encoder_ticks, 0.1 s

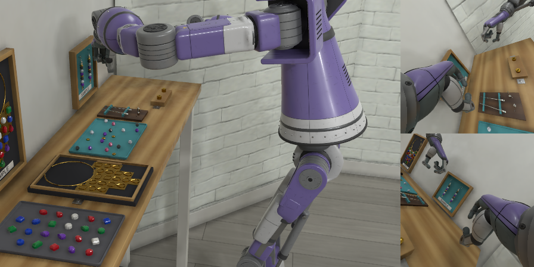R joints 45 42 -31 83 94 -35 -46, 591 -182 109, 40 38 -83, 62 55 55, 14, tips 17 27 107, 17 68 108, 6 44 75, -10 40 66. L joints 92 40 -83 81 91 -49 -10, 575 104 158, 2 -8 -100, -67 74 -7, 10, tips 17 -28 107, 18 -64 108, 6 -43 74, -10 -41 66. Torso joints 519. Base. Camera -265 1495 729, 32 -84 -44, -93 -37 4
2564,2527,1691,2991,3114,1652,1525,14,17,27,107,17,68,108,6,44,75,-10,40,66,3094,2506,1107,2974,3082,1489,1933,10,17,-28,107,18,-64,108,6,-43,74,-10,-41,66,519,0,0,2048

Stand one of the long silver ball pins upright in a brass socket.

2565,2526,1691,2991,3111,1654,1524,15,17,23,107,17,65,108,6,44,74,-10,39,66,3055,2488,1147,2907,3179,1462,1731,9,16,-25,106,18,-61,107,6,-43,73,-10,-40,67,519,0,0,2048
